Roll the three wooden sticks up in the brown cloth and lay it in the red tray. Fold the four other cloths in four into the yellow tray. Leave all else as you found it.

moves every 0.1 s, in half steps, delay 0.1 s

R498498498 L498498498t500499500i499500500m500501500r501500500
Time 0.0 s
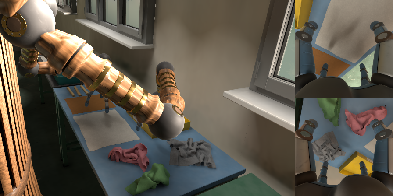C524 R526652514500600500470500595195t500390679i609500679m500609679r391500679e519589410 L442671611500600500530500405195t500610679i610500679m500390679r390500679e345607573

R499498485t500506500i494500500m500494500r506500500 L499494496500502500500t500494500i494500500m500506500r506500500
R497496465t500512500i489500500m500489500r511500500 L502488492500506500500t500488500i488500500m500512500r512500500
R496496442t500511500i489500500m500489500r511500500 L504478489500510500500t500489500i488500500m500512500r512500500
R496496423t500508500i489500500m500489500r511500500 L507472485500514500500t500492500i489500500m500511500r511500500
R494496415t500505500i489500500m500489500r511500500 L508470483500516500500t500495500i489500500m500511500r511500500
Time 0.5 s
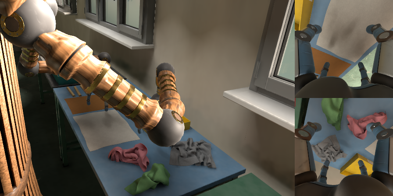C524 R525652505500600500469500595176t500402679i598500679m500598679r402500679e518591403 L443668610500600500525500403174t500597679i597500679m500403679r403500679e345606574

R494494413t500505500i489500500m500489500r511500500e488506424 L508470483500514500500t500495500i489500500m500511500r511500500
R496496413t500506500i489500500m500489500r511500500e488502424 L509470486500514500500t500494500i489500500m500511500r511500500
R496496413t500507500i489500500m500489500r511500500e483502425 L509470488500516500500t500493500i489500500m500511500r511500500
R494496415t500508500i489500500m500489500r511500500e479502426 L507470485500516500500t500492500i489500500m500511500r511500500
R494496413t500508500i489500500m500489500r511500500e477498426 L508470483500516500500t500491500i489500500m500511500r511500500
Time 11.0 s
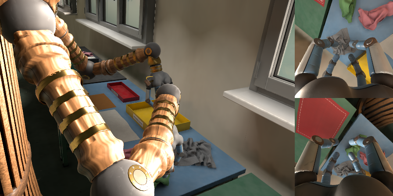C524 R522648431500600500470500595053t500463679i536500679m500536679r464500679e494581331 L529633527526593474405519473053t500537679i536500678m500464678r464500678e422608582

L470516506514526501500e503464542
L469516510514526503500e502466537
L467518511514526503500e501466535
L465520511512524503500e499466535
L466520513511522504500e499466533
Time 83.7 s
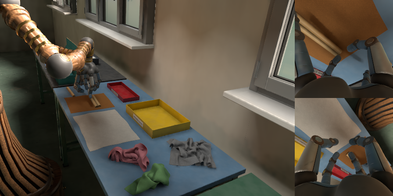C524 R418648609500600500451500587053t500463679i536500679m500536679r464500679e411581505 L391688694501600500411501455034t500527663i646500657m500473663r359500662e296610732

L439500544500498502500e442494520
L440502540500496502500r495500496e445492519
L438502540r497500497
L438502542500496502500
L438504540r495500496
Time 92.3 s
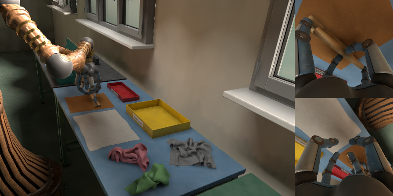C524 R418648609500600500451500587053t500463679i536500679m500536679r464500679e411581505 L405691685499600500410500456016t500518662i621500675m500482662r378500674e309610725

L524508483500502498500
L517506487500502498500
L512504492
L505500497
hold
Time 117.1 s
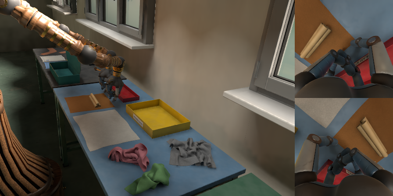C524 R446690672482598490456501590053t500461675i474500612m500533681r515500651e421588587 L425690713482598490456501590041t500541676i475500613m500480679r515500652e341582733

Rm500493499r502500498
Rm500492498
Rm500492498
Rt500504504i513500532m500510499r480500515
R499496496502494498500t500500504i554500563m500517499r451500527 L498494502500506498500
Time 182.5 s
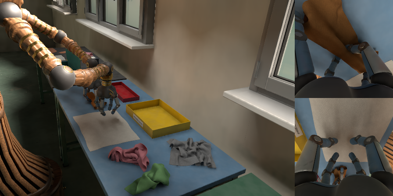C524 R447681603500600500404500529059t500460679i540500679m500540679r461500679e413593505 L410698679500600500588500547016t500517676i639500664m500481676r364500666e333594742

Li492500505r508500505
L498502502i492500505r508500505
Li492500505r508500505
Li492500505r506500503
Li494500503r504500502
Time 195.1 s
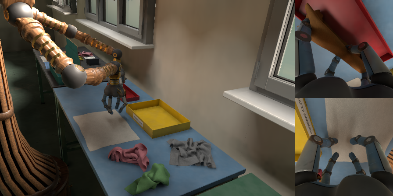C524 R458681609500600500404500529059t500460679i540500679m500540679r461500679e423593511 L450689725500600500588500548014t500516676i619500676m500482676r381500676e353584747

L520506512
L520506512
L518508512
L516508510
L514510509
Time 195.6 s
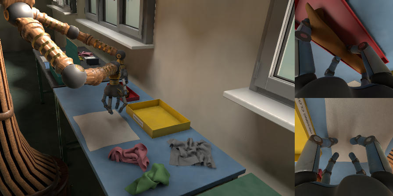C524 R458681609500600500404500529059t500460679i540500679m500540679r461500679e423593511 L456692728500600500588500548014t500516676i619500676m500482676r381500676e359585742

L514512511
L514512509
L512510509
L509510506
L505506505
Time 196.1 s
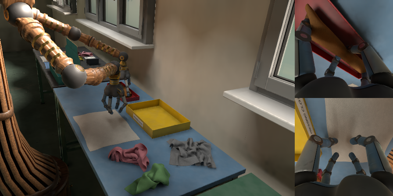C524 R458681609500600500404500529059t500460679i540500679m500540679r461500679e423593511 L461695731500600500588500548013t500516676i619500676m500482676r381500676e364586735

L501504504
L499504504
hold
hold
hold
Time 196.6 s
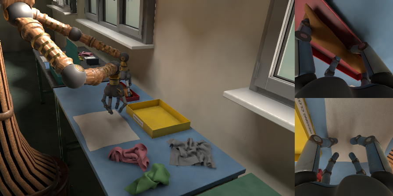C524 R458681609500600500404500529059t500460679i540500679m500540679r461500679e423593511 L463696731500600500588500548013t500516675i619500676m500483676r381500676e365586733

hold
L496502499
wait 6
Lt500493497i498500501m500513493r502500501
L496498501t500502499i509500495m500503497r492500495
Lt500513502i519500488m500490501r483500490
L494496499t500518503i523500485m500483503r484500490e509494496
L494492499t500517503i519500487m500482504r484500489
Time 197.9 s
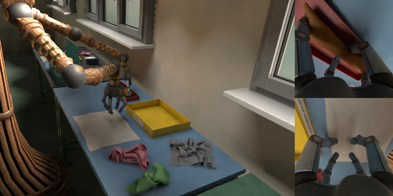C524 R458681609500600500404500529059t500460679i540500679m500540679r461500679e423593511 L463696731500600500588500548018t500520676i627500671m500482675r373500671e365586733

L494490501m500490503r487500490
Lt500502501
L496494499t500499500
hold
hold
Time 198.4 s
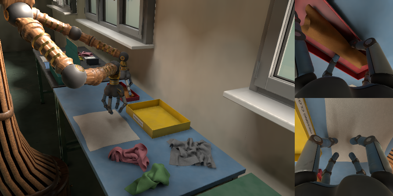C524 R458681609500600500404500529059t500460679i540500679m500540679r461500679e423593511 L462695731500600500588500548051t500536679i645500658m500465679r354500658e364585735

L496498501t500499500
hold
hold
Lt500499499
hold
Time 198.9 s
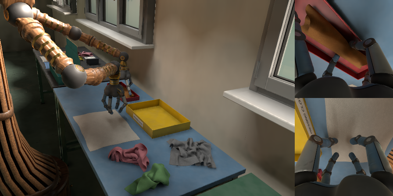C524 R458681609500600500404500529059t500460679i540500679m500540679r461500679e423593511 L462695731500600500588500548050t500535679i645500658m500465679r354500658e364585735

L496494499t500502499m500497499
L492484498t500509500m500492500
L490470498t500511500m500491500
L492458498t500507500
L494450499t500502500
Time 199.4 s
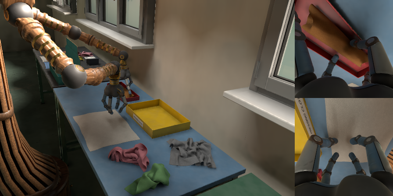C524 R458681609500600500404500529059t500460679i540500679m500540679r461500679e423593511 L461692731500600500588499548064t500543679i645500658m500459679r354500658e363583738

L493448494
L488450489500498502500
L481450482500496502500e494476519
L476456477498496500500e493480521
L473464474498496500500
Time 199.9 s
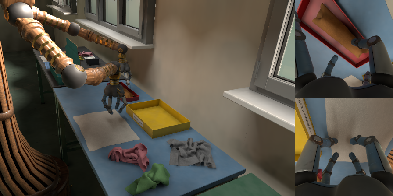C524 R458681609500600500404500529059t500460679i540500679m500540679r461500679e423593511 L459678728500600501587499549069t500545679i645500658m500456679r354500658e359577745

L471474473500492502500
L471482473500488502500
L469488473498486502500
L467490472498484502500
L465490472500484502500
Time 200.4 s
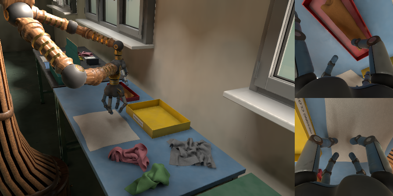C524 R458681609500600500404500529059t500460679i540500679m500540679r461500679e423593511 L452671720501600500582499557069t500545679i645500658m500456679r354500658e354576751

L462490469500484500500e488502510
L460490467498484500500
L460490469498484502500
L458494466500486502500
L456494468500486502500
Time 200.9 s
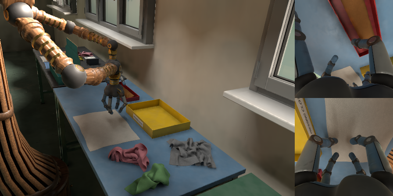C524 R458681609500600500404500529059t500460679i540500679m500540679r461500679e423593511 L442669711501600500572500570069t500545679i645500658m500456679r354500658e348578755

L454496466500484502500
L456498468500486500500e487508505
L461498473500490500500
L471496482498492502500
L480498488498494502500
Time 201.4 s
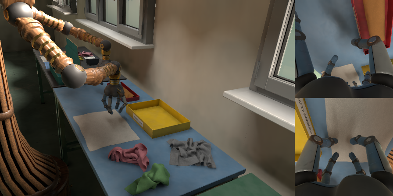C524 R458681609500600500404500529059t500460679i540500679m500540679r461500679e423593511 L430668703501600501562499579069t500545679i645500658m500456679r354500658e343580758

hold
L496500499
hold
hold
Lt500501501m500498500r501500500
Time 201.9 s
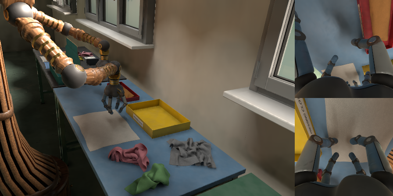C524 R458681609500600500404500529059t500460679i540500679m500540679r461500679e423593511 L428668701500600500559500580069t500545679i645500658m500456679r354500658e342581758

Lt500513504i494500505m500487503r507500505
Lt500535506i482500513m500465505r518500513
Lt500551502i471500518m500452502r528500517
Lt500547496i471500515m500454497r528500515
Lm500466495
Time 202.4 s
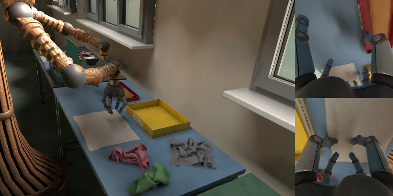C524 R458681609500600500404500529059t500460679i540500679m500540679r461500679e423593511 L428668701500600500560500580153t500589684i623500673m500416684r377500673e342581758

Lt500514496
Lt500507498m500492498
hold
Lt500501500
R498496502 L498496500t500498500
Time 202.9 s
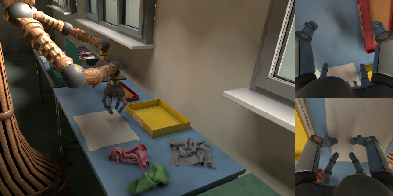C524 R458681609500600500404500529059t500460679i540500679m500540679r461500679e423593511 L428668701500600500560500580195t500612678i610500678m500390679r389499678e342581758

R498486502e503488505 L498486500e505486497
R498468500e503472505 L496468501t500499500e504468499
R496454499e503460505 L496454501e504458499
R496450499e505456505 L496450499e504458499
R498450500e505458505 L496452499e505458497
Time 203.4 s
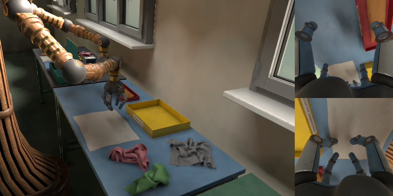C524 R458673609500600500404500529059t500460679i540500679m500540679r461500679e423588511 L428660701500600500560500580195t500610679i610500679m500390679r389499678e342575758

R498458502e503462507 L498460502e505462497
R498474502e502468509 L498474502e503468495
L498490502
hold
hold
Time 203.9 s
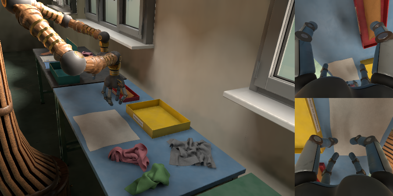C524 R458666609500600500404500529059t500460679i540500679m500540679r461500679e423578511 L428653701500600500560500580195t500610679i610500679m500390679r389499678e342566758

hold
hold
B500499500
B499495500
B499487500
R498498498 B498478500
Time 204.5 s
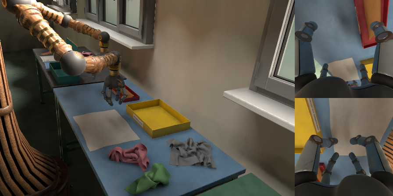C524 R458666608500600500404500529059t500460679i540500679m500540679r461500679e424579510 L428653700500600499560500580195t500610679i610500679m500390679r389499678e342566757

B497471499
B496464499
B495458499
B494453499
B494448498
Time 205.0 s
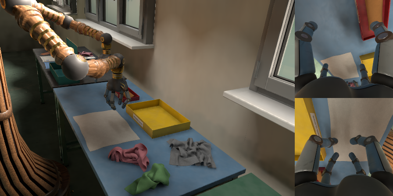C524 R465666592500600500404500529059t500460679i540500679m500540679r461500679e431579494 L436653684500600499560500580195t500610679i610500679m500390679r389499678e350566741

B494445499
L498498498 B494443499
B493441498
B493441498
B494442499
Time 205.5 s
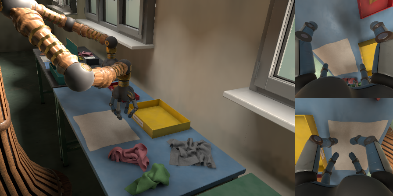C524 R478666562500600500404500529059t500460679i540500679m500540679r461500679e442579464 L448653654500600500560500580195t500610679i610500679m500390679r389499678e363566712

B494444499
B494448499
B494453499
B495458499
B496463499
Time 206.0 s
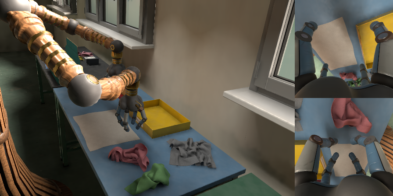C524 R489666533500600501405500530059t500460679i540500679m500540679r461500679e453579436 L461653625500600500561500580195t500610679i610500679m500390679r389499678e375566684

B497470499
B498478499
B498486499
B499493500
hold
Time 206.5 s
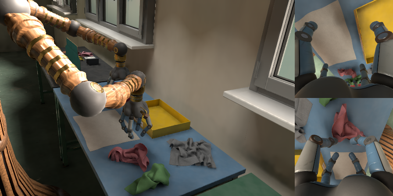C524 R495666518500600501405500530059t500460679i540500679m500540679r461500679e459579422 L467653610500600500561500579195t500610679i610500679m500390679r389499678e381566670

hold
R498498500
hold
hold
hold
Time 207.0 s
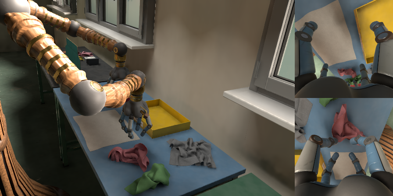C524 R495666519500600500405500530059t500460679i540500679m500540679r461500679e459579421 L467653611500600500561500579195t500610679i610500679m500390679r389499678e381566669

hold
hold
R496498511 L481502492500498500500t500498500i498500500m500502499r503501500
R495498523 L466506478500496500500t500493500i492500500m500507499r509501500
R493498533 L451512469500492500500t500488500i487500500m500511499r513500500
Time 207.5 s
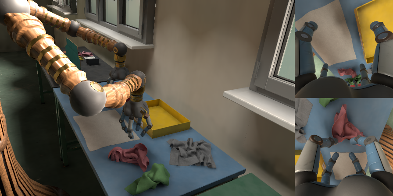C524 R495666519500600500405500530059t500460679i540500679m500540679r461500679e459579422 L465653609500600500560500580195t500609679i609500679m500391679r390500678e381566669

R493498541 L442516463500490500500t500489500i488500500m500512500r513500500
R492498545500498500500 L441516461500492500500t500492500i488500500m500513500r513500500
R490498547 L441518461500492500500t500495500i488500500m500513500r513500500
R490498549 L443518461500490500500t500495500i488500500m500513500r513500500e484522497
R490498549 L444520464500490500500t500494500i488500500m500513500r513500500
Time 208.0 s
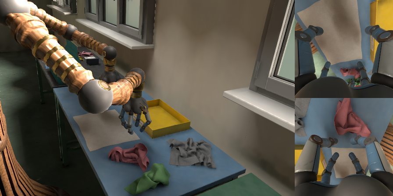C524 R494666530500600500404500529059t500460679i540500679m500540679r461500679e464581431 L451658599501600500554500584164t500594679i590500679m500410679r411500679e374573669

R488498548 L448520464500492502500t500492500i488500500m500513500r513500500
R485498550 L450520465500492502500t500491500i488500500m500513500r513500500
R485498550500498500500 L452520467500490500500t500491500i488500500m500512500r513500500
R485498552 L453522470500490500500t500490500i488500500m500512500r512500500
R485498552 L455522470500492500500t500490500i488500500m500512500r512500500
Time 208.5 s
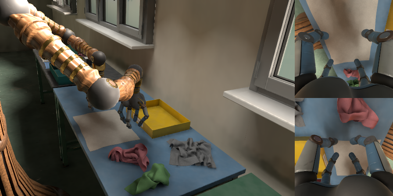C524 R491666544500600500404500529059t500460679i540500679m500540679r461500679e468583443 L437664589501600500545500589132t500582679i572500679m500430679r431500679e369581668

R483498552 L460522469500492500500t500490500i488500500m500512500r512500500
R480500553 L461522471500492502500t500489500i488500500m500512500r512500500
R480502555 L461522473500494502500t500488500i488500500m500512500r512500500
R478504557 L463524474500494500500t500488500i488500500m500512500r511500500
R477506560 L465524474500494500500t500488500i488500500m500512500r511500500
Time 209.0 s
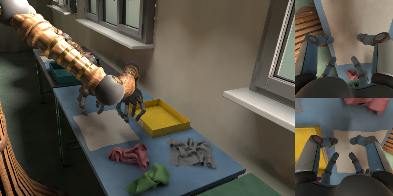C524 R486666559499600500404500529059t500460679i540500679m500540679r461500679e471585457 L426670581500600500538500592097t500564679i554500679m500448679r449500679e365588665

R477508560500500498500 L465524472500496502500t500488500i490500500m500505500r505500500
R474512562 L467524474500496502500t500487500i495500500m500505500r505500500
R474514562e503504564 L469526475498494500500t500487500i497500500m500503500
R477514560e503502564 L470528477498494500500t500498499i495500499m500505499r505500499
R477516560e497504563 L474530480500496500500t500495497i488500496m500512496r511500496
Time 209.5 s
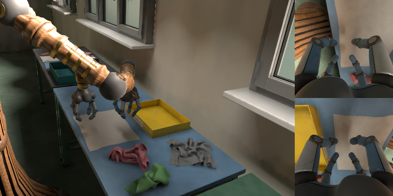C524 R480670577500600499404500528059t500460679i540500679m500540679r461500679e472587474 L417678574499600499533501594066t500544679i541500679m500459679r459500679e362594661

R475518560 L476534480500496502500t500498500i498500500m500501500r501500500
R475518558 L481536486500494502500t500492499i495500498m500505498r505500498
R478520555 L482540488t500489497i490500496m500510496r510500496
R480522547 L488542491t500502500i504500501m500496501r496500501
R481520539 L491544494t500504502i508500503m500492503r492500503
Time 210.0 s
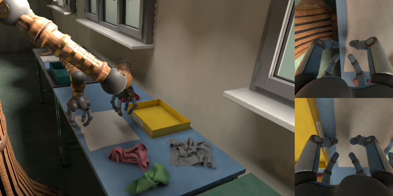C524 R474675593500600499404500528059t500460679i540500679m500540679r461500679e470589491 L411688569498600499529501596047t500535677i531500676m500468676r468500676e359599657

R487516530 L493536496
R492512519 L495524497
R494506507 L497512497
R498500500
hold
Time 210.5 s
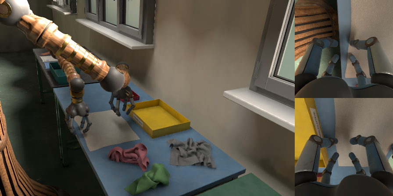C524 R471680601500600499404500529059t500460679i540500679m500540679r461500679e467590499 L410697568498600499529502596059t500539679i539500679m500461678r461500678e358602655

hold
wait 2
R500498498 L500498498
R501498496
L500500498
hold
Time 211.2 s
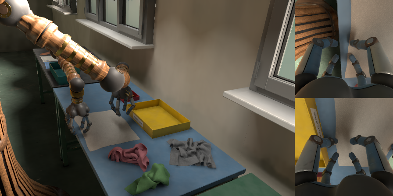C524 R471680601500600500404500528059t500460679i540500679m500540679r461500679e468590498 L410697568498600499529502596059t500539679i539500679m500461678r461500678e358602655

hold
hold
L500502500
L500504500
L500504500
L502504500
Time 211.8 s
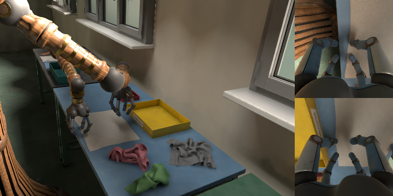C524 R471680601500600500404500528059t500460679i540500679m500540679r461500679e468590498 L410697568498600499529502596059t500539679i539500679m500461678r461500678e358602655

hold
L498500498500498500500
hold
Lt500501500
hold
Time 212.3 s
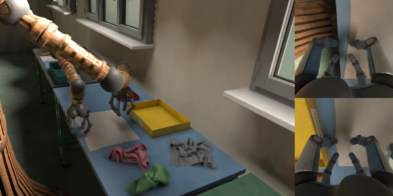C524 R471680601500600500404500528059t500460679i540500679m500540679r461500679e468590498 L411698568498600499528502596059t500540678i539500679m500461678r461500678e358602654

L498502500
L498504500
L498504500
Lt500501501
Lr499500501
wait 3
Lt500502501r498500501
hold
hold
Lt500496500i495500500m500504500r504500500
hold
L498502498t500495500m500504500r505500500
L498502498t500496500i495500500m500504500r504500500
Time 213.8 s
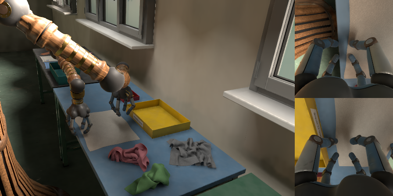C524 R471680601500600500404500528059t500460679i540500679m500540679r461500679e468590498 L411698569499600499528501596053t500536678i536500679m500463679r463500678e358602654

Lt500496500i495500500m500504500r504500500
L498504500t500496500i495500500m500504500r504500500
Lt500496500i495500500m500504500r504500500
Lt500497501i495500500m500504500r504500501
Lt500497501i495500500m500504500r504500501
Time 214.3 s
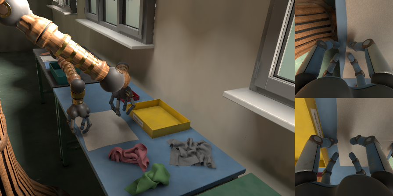C524 R471679601500600500404500528059t500460679i540500679m500540679r461500679e468590498 L411698569499600499528501596041t500529678i529500679m500468679r470500678e358602654

Lt500497501i495500500m500505500r504500501
Lt500496500i495500500m500505500r505500500
L497502497t500496500i494500500m500505500r505500500
Lt500496500i494500500m500505500r505500500
Lt500496500i494500499m500505500r504500500
